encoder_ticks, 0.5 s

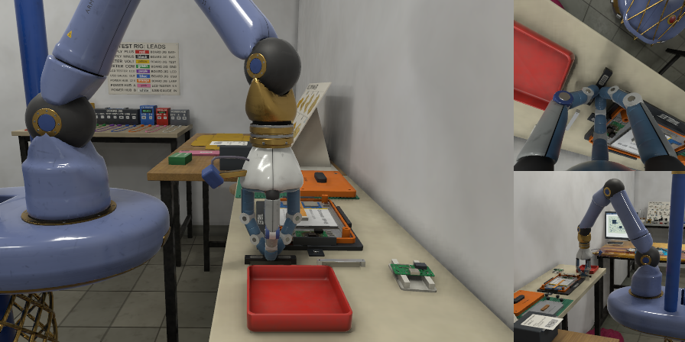R joints 0 23 -29 117 16 43 -128, 426 -169 822, 1 -2 -100, 0 100 -2, 1, tips 0 -9 147, 5 6 147, -6 6 146. Torso joints 426. Base. Camera 398 -673 1047, 1 98 -22, 100 -1 1
2043,2314,1713,3377,2228,2534,586,1,0,-9,147,5,6,147,-6,6,146,426,0,0,2048

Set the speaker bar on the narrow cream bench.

2043,2313,1713,3377,2229,2534,586,20,0,-18,147,15,8,147,-15,9,147,426,0,0,2048
